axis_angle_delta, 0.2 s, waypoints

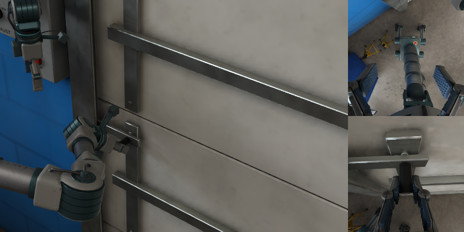R 522 -43 989, 64 38 -67, 52 -85 1, 21. L 308 63 1202, 0 0 -100, 0 -100 0, 96. Camera 105 -1369 2052, 34 76 -56, 92 -38 4

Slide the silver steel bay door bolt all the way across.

right position: -0.3 0.5 0.0; rotation: 0.38 0.37 0.85 0.8; gripper: 0.1
left position: 0.0 0.0 0.0; rotation: -0.79 -0.61 0.05 0.1
